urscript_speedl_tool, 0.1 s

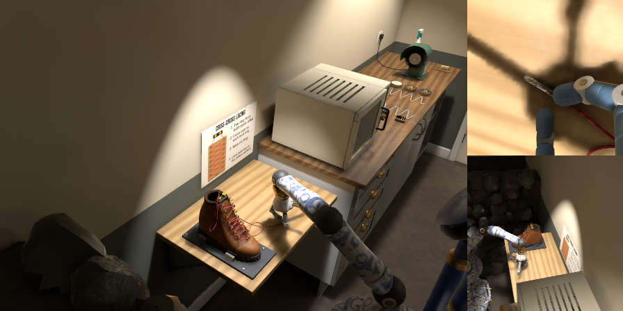R 282 1218 1372, 18 98 12, -82 22 -54, 81, tips 0 -112 126, 15 9 132, -15 9 132. Base. Camera 2038, 3 54 84, 100 -5 0

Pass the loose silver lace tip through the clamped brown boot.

speedl(in_tool([-0.006, 0.014, 0.049, 0.00, 0.00, 0.00]), a=5)
rq_move(110)
set_thumb([0.000, 0.000, 0.000])
set_index([0.000, 0.000, 0.000])
set_middle([0.000, 0.000, 0.000])
set_base([0.000, 0.000, 0.00])
